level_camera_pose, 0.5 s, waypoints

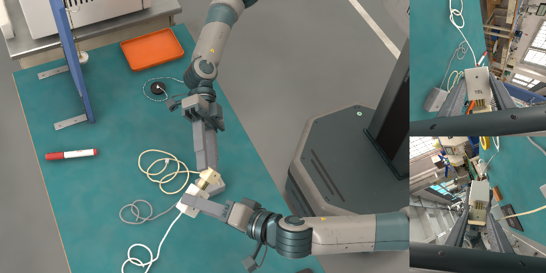R 16 1084 655, 7 13 -99, 51 85 15, 39. L -16 1114 582, -78 38 49, -50 -85 -14, 49. Camera 1254, 1 82 57, 100 -1 0
R504771414507513401551585515039 L496778395422538549450415486049

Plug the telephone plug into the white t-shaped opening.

R502773411507513401551585515029 L496778396422539549449415488040
